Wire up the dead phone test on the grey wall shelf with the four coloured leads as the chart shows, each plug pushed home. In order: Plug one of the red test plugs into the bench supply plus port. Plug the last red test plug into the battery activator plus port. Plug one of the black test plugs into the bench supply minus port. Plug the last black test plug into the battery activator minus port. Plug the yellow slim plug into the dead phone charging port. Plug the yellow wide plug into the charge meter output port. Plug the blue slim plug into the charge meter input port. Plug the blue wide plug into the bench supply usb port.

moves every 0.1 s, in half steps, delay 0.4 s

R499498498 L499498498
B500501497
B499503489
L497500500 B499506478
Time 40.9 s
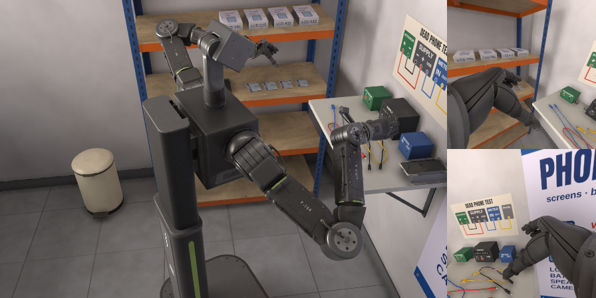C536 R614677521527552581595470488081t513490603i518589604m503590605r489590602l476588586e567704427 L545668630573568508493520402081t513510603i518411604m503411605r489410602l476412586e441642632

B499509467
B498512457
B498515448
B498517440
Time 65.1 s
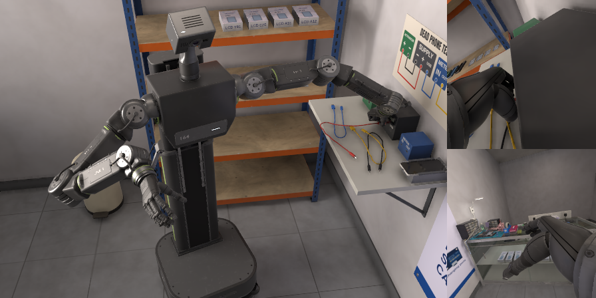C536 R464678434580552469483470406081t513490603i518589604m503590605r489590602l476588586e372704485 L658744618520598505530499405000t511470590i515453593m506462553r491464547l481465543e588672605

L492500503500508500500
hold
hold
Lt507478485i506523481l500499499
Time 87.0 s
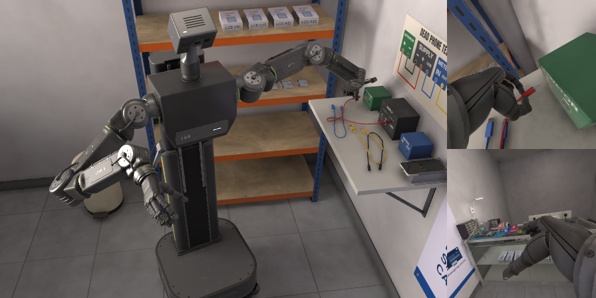C536 R465677434579552469483470406081t513490603i518589604m503590605r489590602l476588586e373704485 L644744673524597503516500401001t517472591i517454592m505462553r491464547l481465542e576664626

L501498502501512504500
L502498503501510504500
L502498503501510504500
L503498500501510504500
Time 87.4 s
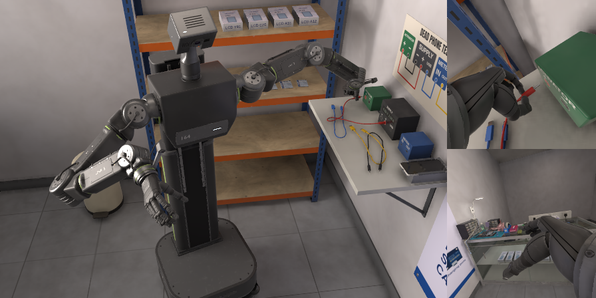C536 R465677434579552469483470406081t513490603i518589604m503590605r489590602l476588586e373704485 L645744673522598502510500401001t517472591i518454592m505462553r491464547l481465542e576664626

L503498500500510503500
L503496500500510503500
L502496503500510503500
L504498502500510503500
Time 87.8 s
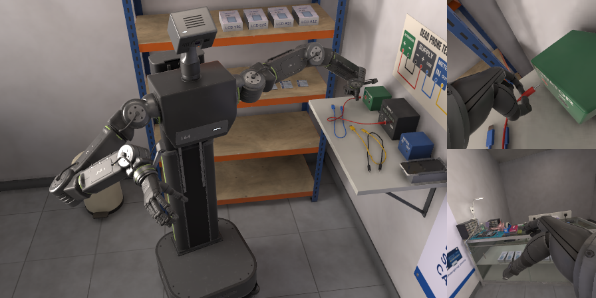C536 R465677434579552469483470406081t513490603i518589604m503590605r489590602l476588586e373704485 L646744674519598501504501400001t517472591i518454592m505462553r491464547l481465542e576665626

L507498502
L511498501
L511498501
L511498501
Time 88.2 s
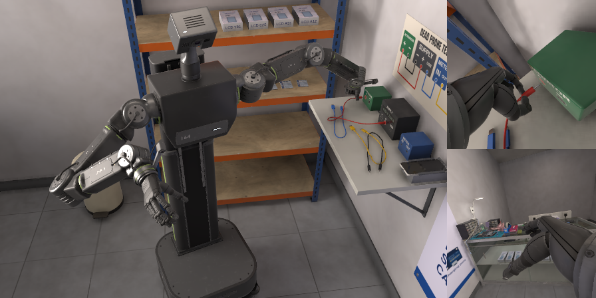C536 R465677434579552469483470406081t513490603i518589604m503590605r489590602l476588586e373704485 L647744674517599500498501400001t517472591i518454592m505462553r491464547l481465542e576666626

L507498502502500499500t501490495i500509494
Lt502488494i501511493
Lt503487493i501512492
Lt503485492i502513491
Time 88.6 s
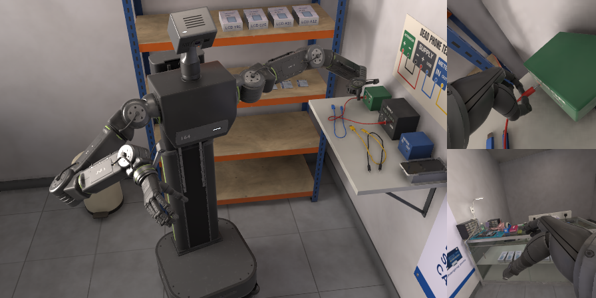C536 R465677434579552469484470406081t513490603i518589604m503590605r489590602l476588586e373704485 L648744674516599500495501400001t517472591i517454592m505462553r491464547l481465542e577668626

Lt504484491i503514490
Lt504483491
L499498498500498500500i503515490
L496498498500494500500
